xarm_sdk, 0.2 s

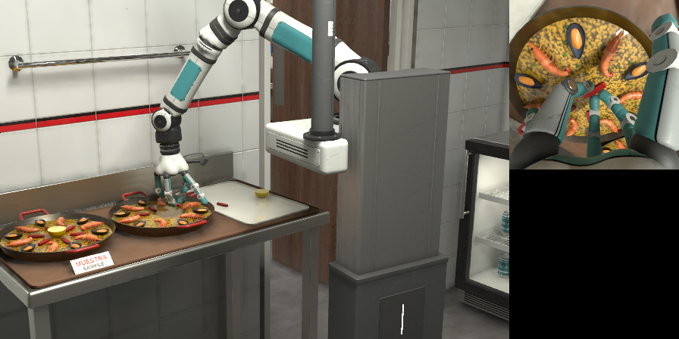R 489 342 77, -5 -6 -100, -17 98 -5, 13, tips 0 -14 147, 105 -34 135, 9 12 147, -8 12 147, -106 -34 135. Base. Camera -1373 1090 705, 85 -46 -26, -48 -88 0
arm.set_servo_cartesian([489.2, 342.3, 76.7, -177.3, -3.3, -170.2])
arm.set_gripper_position(70)
arm.move_thumb(0.0, -13.8, 146.8)
arm.move_index(105.4, -34.1, 135.0)
arm.move_middle(9.2, 11.7, 146.6)
arm.move_ring(-8.2, 12.3, 146.8)
arm.move_little(-105.8, -34.2, 135.4)
base.move(0.0, 0.0, 0.0)

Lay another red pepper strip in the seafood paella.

arm.set_servo_cartesian([472.2, 363.1, 72.2, -177.0, -3.9, -170.6])
arm.set_gripper_position(47)
arm.move_thumb(0.0, -11.6, 145.7)
arm.move_index(105.1, -34.1, 135.2)
arm.move_middle(8.6, 9.7, 145.6)
arm.move_ring(-8.3, 11.0, 145.5)
arm.move_little(-105.7, -34.1, 135.5)
